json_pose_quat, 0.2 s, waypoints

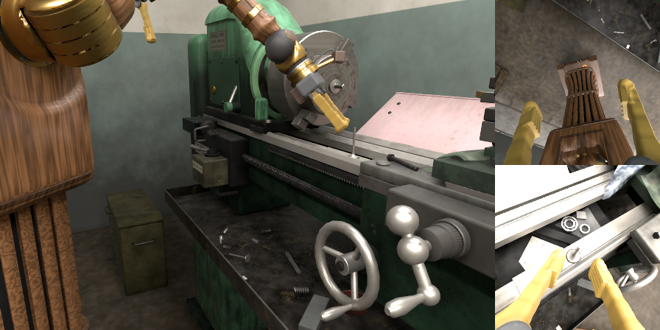R 397 -595 413, 0 -64 -77, -100 0 0, 33. L 426 -61 603, 0 0 -100, 0 -100 0, 100. Camera -420 -651 538, 92 30 -27, 31 -95 -1
{"right": {"position": [0.397, -0.595, 0.413], "rotation": [0.242, 0.665, -0.665, 0.240], "gripper": 0.033}, "left": {"position": [0.426, -0.061, 0.603], "rotation": [0.002, -1.000, 0.000, 0.000], "gripper": 0.100}}

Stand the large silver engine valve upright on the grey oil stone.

{"right": {"position": [0.399, -0.615, 0.390], "rotation": [0.242, 0.665, -0.665, 0.241], "gripper": 0.025}}
